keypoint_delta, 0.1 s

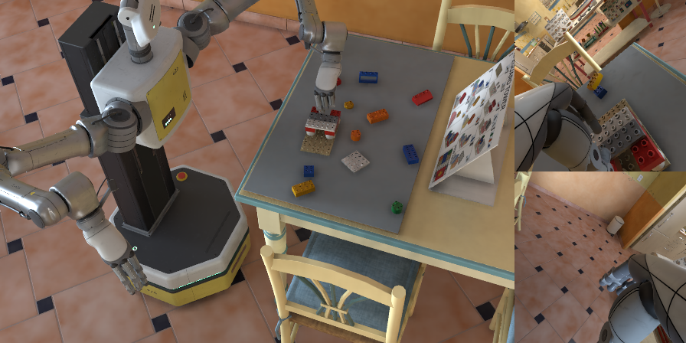R -407 1323 792, 0 100 0, 64 0 -77, 104, tips 9 -10 133, 25 112 135, 7 113 135, -11 113 131. L 108 1507 1467, 8 99 -8, 30 5 95, 11, tips 16 -31 122, 18 -70 124, 7 -47 79, -11 -43 71. Base. Camera 1608, -6 78 63, 100 7 0

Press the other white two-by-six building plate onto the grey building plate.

R500500501 L519504536501499500493500503t500500500i500500500m500500500r500500500 B500500500
